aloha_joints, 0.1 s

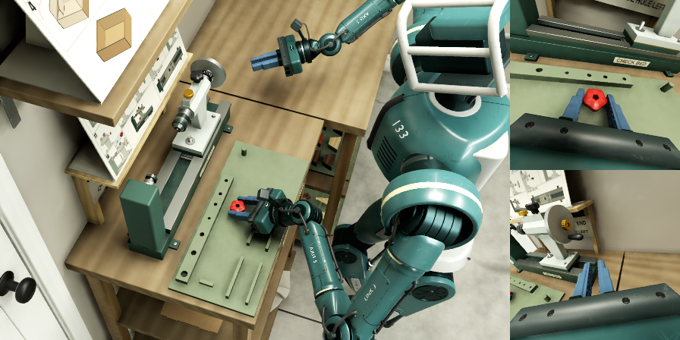R joints -15 92 -22 122 -58 -25 -44, 470 -341 164, 92 29 -26, 30 -96 0, 12. L joints 19 31 -66 115 -21 -58 -116, 443 44 28, 83 -27 -49, -31 -95 0, 38. Torso joints 452. Base. Camera 305 867 1324, 7 -59 -80, -98 -17 4
[0.337, 0.544, -1.145, 2.003, -0.375, -1.013, -2.020, 0.35, -0.270, 1.602, -0.382, 2.127, -1.006, -0.437, -0.775, 0.11, 0.452, 0.000, 0.000, 0.000]

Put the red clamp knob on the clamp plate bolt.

[0.340, 0.545, -1.145, 2.010, -0.369, -1.020, -2.024, 0.00, -0.270, 1.602, -0.382, 2.127, -1.006, -0.437, -0.775, 0.11, 0.452, 0.000, 0.000, 0.000]
